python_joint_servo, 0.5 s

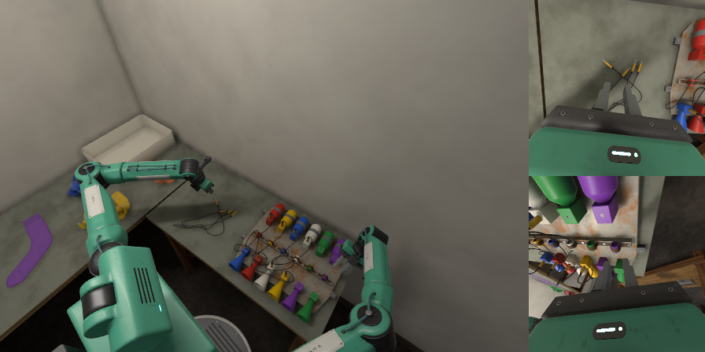R joints 98 25 -126 54 -41 92 6, 670 -239 106, -49 21 -85, 14 -94 -31, 22. L joints 95 78 -92 122 78 -80 -132, 522 406 189, 31 4 -95, 6 -100 -2, 25. Torso joints 624. Base. Camera 154 -285 1145, 48 44 -76, 69 -73 1
right.servo_j([1.708, 0.429, -2.194, 0.948, -0.721, 1.606, 0.105])
right.gripper.move(0.022)
left.servo_j([1.657, 1.361, -1.613, 2.122, 1.357, -1.398, -2.304])
left.gripper.move(0.025)
torso.move(0.624)
base.move(0.000, 0.000, 0.000)

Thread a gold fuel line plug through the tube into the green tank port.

right.servo_j([1.709, 0.430, -2.194, 0.949, -0.721, 1.606, 0.106])
left.servo_j([1.522, 1.202, -1.718, 1.945, 1.409, -1.335, -2.452])
